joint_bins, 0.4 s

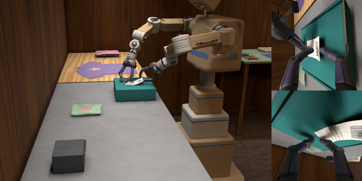R joints 95 1 -112 62 -39 4 17, 554 22 91, 35 43 -83, -77 63 0, 15, tips 0 -15 146, 0 16 147. L joints 90 27 -112 122 -29 -52 145, 441 49 109, 64 -45 -62, -69 2 -73, 16, tips 0 17 145, 0 -16 146. Torso joints 460. Base. Camera 731 1834 628, -13 -94 -32, -99 14 0

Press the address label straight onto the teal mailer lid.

128 128 128 127 128 128 128 24 128 128 128 128 128 128 128 128 128 127 128 128 128 32 128 128 128 128 128 128 128 128 128 128
